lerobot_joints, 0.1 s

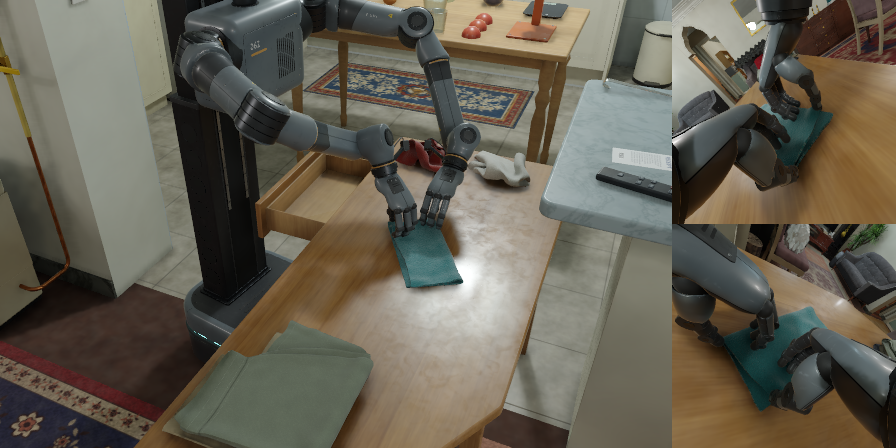R joints 77 40 -104 108 44 -72 126, 526 -34 751, -12 9 -99, 90 -41 -14, 36, tips 17 20 123, 26 73 124, 6 73 124, -15 73 121. L joints 76 44 -118 72 9 34 70, 575 41 743, -7 -22 -97, -19 96 -20, 36, tips 17 -21 123, 26 -73 124, 6 -73 124, -15 -73 121. Torso joints 598. Base. Camera 1140 -1202 1657, -47 68 -57, 83 56 -1
{"right_j1.pos": 77.0, "right_j2.pos": 40.1, "right_j3.pos": -103.9, "right_j4.pos": 108.2, "right_j5.pos": 44.4, "right_j6.pos": -72.3, "right_j7.pos": 125.7, "right_grip.pos": 37, "right_thumb_x.pos": 16.6, "right_thumb_y.pos": 20.5, "right_thumb_z.pos": 123.4, "right_index_x.pos": 25.9, "right_index_y.pos": 72.8, "right_index_z.pos": 124.4, "right_middle_x.pos": 5.6, "right_middle_y.pos": 72.7, "right_middle_z.pos": 124.5, "right_ring_x.pos": -14.9, "right_ring_y.pos": 73.1, "right_ring_z.pos": 120.8, "left_j1.pos": 76.4, "left_j2.pos": 44.0, "left_j3.pos": -118.0, "left_j4.pos": 72.0, "left_j5.pos": 8.8, "left_j6.pos": 34.4, "left_j7.pos": 69.6, "left_grip.pos": 37, "left_thumb_x.pos": 16.7, "left_thumb_y.pos": -20.7, "left_thumb_z.pos": 123.1, "left_index_x.pos": 25.9, "left_index_y.pos": -72.9, "left_index_z.pos": 124.3, "left_middle_x.pos": 5.6, "left_middle_y.pos": -73.0, "left_middle_z.pos": 124.4, "left_ring_x.pos": -14.9, "left_ring_y.pos": -72.9, "left_ring_z.pos": 121.3, "t1.pos": 597.6, "forward.pos": 0.0, "left.pos": 0.0, "turn_left.pos": 0.0}

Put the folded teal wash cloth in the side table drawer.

{"right_j1.pos": 76.9, "right_j2.pos": 39.9, "right_j3.pos": -104.0, "right_j4.pos": 108.0, "right_j5.pos": 44.2, "right_j6.pos": -72.2, "right_j7.pos": 125.8, "right_grip.pos": 37, "right_thumb_x.pos": 16.6, "right_thumb_y.pos": 20.7, "right_thumb_z.pos": 123.4, "right_index_x.pos": 25.4, "right_index_y.pos": 72.9, "right_index_z.pos": 124.3, "right_middle_x.pos": 5.6, "right_middle_y.pos": 72.2, "right_middle_z.pos": 124.5, "right_ring_x.pos": -15.4, "right_ring_y.pos": 73.1, "right_ring_z.pos": 120.8, "left_j1.pos": 76.2, "left_j2.pos": 43.7, "left_j3.pos": -117.9, "left_j4.pos": 71.6, "left_j5.pos": 8.8, "left_j6.pos": 34.4, "left_j7.pos": 69.5, "left_grip.pos": 37, "left_thumb_x.pos": 16.8, "left_thumb_y.pos": -20.5, "left_thumb_z.pos": 123.1, "left_index_x.pos": 25.4, "left_index_y.pos": -73.0, "left_index_z.pos": 124.3, "left_middle_x.pos": 5.6, "left_middle_y.pos": -73.1, "left_middle_z.pos": 124.4, "left_ring_x.pos": -14.4, "left_ring_y.pos": -73.0, "left_ring_z.pos": 121.2, "t1.pos": 597.6, "forward.pos": 0.0, "left.pos": 0.0, "turn_left.pos": 0.0}
